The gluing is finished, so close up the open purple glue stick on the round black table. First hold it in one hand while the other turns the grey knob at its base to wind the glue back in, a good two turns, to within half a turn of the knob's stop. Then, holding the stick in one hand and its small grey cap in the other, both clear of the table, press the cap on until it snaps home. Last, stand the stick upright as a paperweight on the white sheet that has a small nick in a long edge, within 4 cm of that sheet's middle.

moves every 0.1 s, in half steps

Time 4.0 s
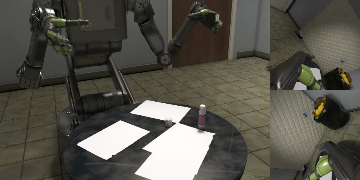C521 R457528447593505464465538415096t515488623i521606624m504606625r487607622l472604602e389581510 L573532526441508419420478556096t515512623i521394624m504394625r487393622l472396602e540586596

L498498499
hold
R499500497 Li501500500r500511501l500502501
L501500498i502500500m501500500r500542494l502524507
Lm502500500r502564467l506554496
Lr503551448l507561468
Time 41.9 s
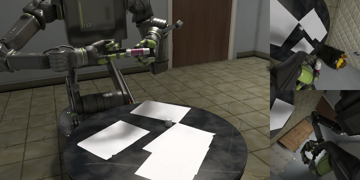C521 R492552474597489478523506597039t515520625i524573626m506574625r490540566l479539559e371553489 L503551471441481422488406532015t514470624i523439625m506440625r490457556l478458551e528590570

R501500503499500502500e520556530
Re523558533
Re529556533
R502500501e535556535
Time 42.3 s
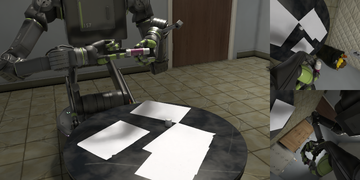C521 R492552474597490478523506597039t515520624i524573626m506574625r490540566l479539559e376565496 L503551471440481422488406532015t514470624i523439625m506440625r490457556l478458551e528589570

Rt501500500i500502500m500501500e542556539
R479502506513498498500t501497500i500504500m500503500e519546544
R448504512532496494500t501496500e480532548
R443504513551496487500t500497500
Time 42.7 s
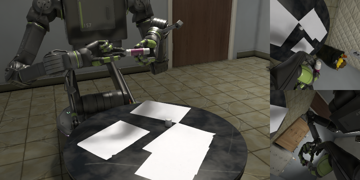C521 R485553475597490478521489597045t515517624i524577626m506577625r490540566l479539559e379575505 L503551471440481422488406532015t514470624i523439625m506440625r490457556l478458551e528590570

R463502509568494485500
R483502507576494485500 L517508499497504489500
R491502501577496490500 L540522499495508471500
R503502499578498498500 L553530499492512460500
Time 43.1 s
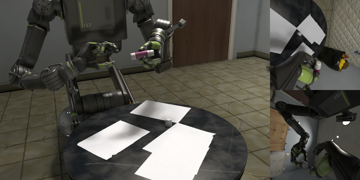C521 R481554476597495477514436575046t515517624i524577626m506577625r490540566l479539559e377581515 L508554471435488425476409535015t514470624i523439625m506440625r490457556l478458551e532588572

R515504494579500509500 L555532499491514457500
R522504490577502517500 L557532500492512455500
R521506488578502519500 L555530499492512455500
R525508487578506519500 L553530499493512458500
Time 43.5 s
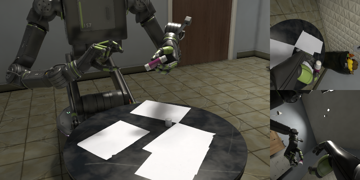C521 R485556474596520481525406526046t515517624i524577626m506577625r490540566l479539559e374580517 L520562471427507432452425545015t514470624i523439625m506440625r490457556l478458551e545584578

R532510485575514521500 L553532499493512458500
R537512485573520522500 L555532499492512455500
R539514485570524523500 L553530499492512455500
R541514484572528524500 L553530499492512455500
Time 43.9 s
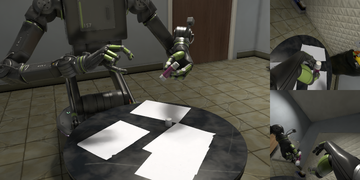C521 R493561471588545486539414468046t515517624i524577626m506577625r490540566l479539559e370573508 L533570471427528438434447554015t514470624i523439625m506440625r490457556l478458551e553578583

R540516480572530524500 L551530498493512458500
R540520480568536524500 L551530498493512458500
R542524482562542529500 L551530500491512457500
R541528484560546530500 L551532500492512455500t507466485i497522490
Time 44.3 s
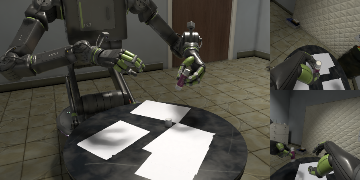C521 R502567468574567492536451421046t515517624i524577626m506577625r490540566l479539559e380564493 L544578471433547443427474564015t514470624i523439625m506440625r490457556l478458551e559573587

R541528484559546532500 L551532500492512455500
R551538479550538540500e624478467 L551532500492512455500
R563552474536522552500t500499500i500501500m500501500 L549534499493512458500
R565562475523508552500t500498500i500502500m500503500 L538544500494510467500
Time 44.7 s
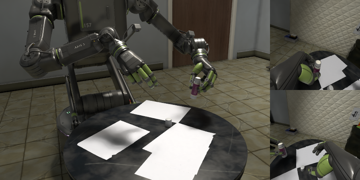C521 R514578463547588504525491404047t515516624i524578626m506577625r490540566l479539559e406559486 L556587471446564445430502571015t516470624i520439625m505441624r490457556l478458551e564569590

R561564482513500544500 L521556501496506480500t503466485m500509496
R544564489505498529500t500498500 L508558501497502491500
R528560497502498513500 L502552501
R512542502 L498532499
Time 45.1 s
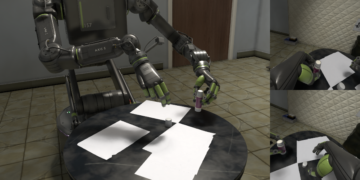C521 R522592462530595509527501404051t515514624i524579626m506580625r490540566l479539559e424556487 L558599471450567445431508572015t516470624i520439625m505441624r490457556l478458551e562570591

R504516501
R500500500498500499500
hold
Lt502466485
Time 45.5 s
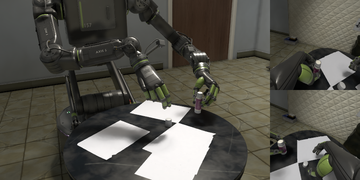C521 R523593462530595509527500404051t515514624i524579626m506580625r490540566l479539559e424557488 L558600471450566445431508572015t516470624i520439625m505441624r490457556l478458551e562571591

L500498500
hold
R496498499
hold
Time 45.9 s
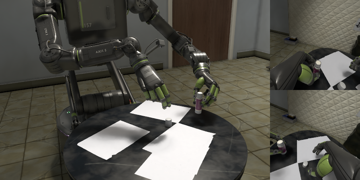C521 R522593462530595508527500404051t515514624i524579626m506580625r490540566l479539559e424557488 L558600471450566445431508572015t514470624i520439625m505440625r490457556l478458551e562571591

hold
L499500502501500498500
L497512501501500496500
L496524499499500496500
L496528499499500496500
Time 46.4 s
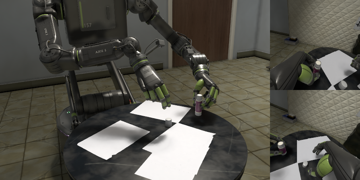C521 R522593462530595509527500404051t515514624i524579626m506580625r490540566l479539559e424557488 L558603470451568445431509572015t514470624i520439625m505440625r490457556l478458551e560572591

L497526501
L497520501501500498500
L497512501
hold
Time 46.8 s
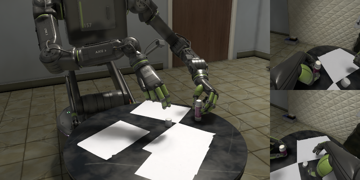C521 R522593462530595509527500404051t515514624i524579626m506580625r490540566l479539559e424557488 L558608471452568445432510572015t514470624i520439625m505440625r490457556l478458551e559573591

L500500500
hold
Lt502466485
Lt501474490i500518492m500508497
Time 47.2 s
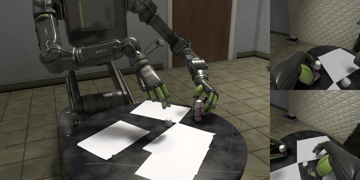C521 R522593462530595509527500404051t515514624i524579626m506580625r490540566l479539559e424557488 L558608471452568445432510572015t514470624i520439625m505440625r490457556l478458551e559573591

Lt500491498i501506498m500503499
Lt500501500i499499500m500499500
Lt500503500i499497500m500497500
Lt500504500i499495500m500495500
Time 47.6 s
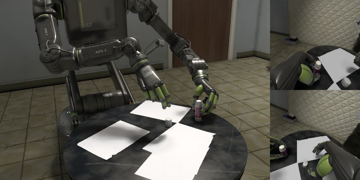C521 R522593462530595509527500404051t515514624i524579626m506580625r490540566l479539559e424557488 L558608471452568445432510572020t514472624i521437626m505438625r490457556l478458551e559573591

Lt501512500i500486500m500485500r500502504l500501504
Li501487500m501487500r500501504l500501503
Lt501507500i502492500m501491500r500502507l501502506
Lt500501500l501500503
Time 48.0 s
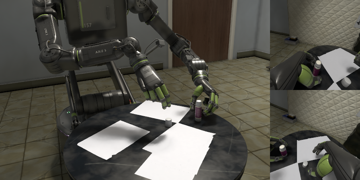C521 R522593462530595509527500404051t515514624i524579626m506580625r490540566l479539559e424557488 L558608471452568445432510572042t515482624i522425625m506425625r490458559l478460554e559573591

Lt500499500r500500504l500500503
L498496499497500501500t500497500i501500500r500500504l501501503
L497500501493502515500t501492500i501503500m500502500r500500502
L499504502489504526500t500498500r500501502l501501502
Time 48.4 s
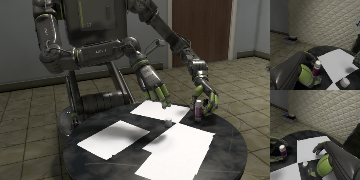C521 R522593462530595509527500404051t515514624i524579626m506580625r490540566l479539559e424557488 L558608471448565444432509573040t515480624i524425625m506424625r490459565l479461559e560572591

L502502501490502524500t501492499i500505499m500505499r500500499l500499500e546454494
L496500499492502518500t500503500i500501500m500501500r500500501l500500501
L496500501492502516500i500499500e549440480
R498496499 L504502501496498513500r500500501e523472489
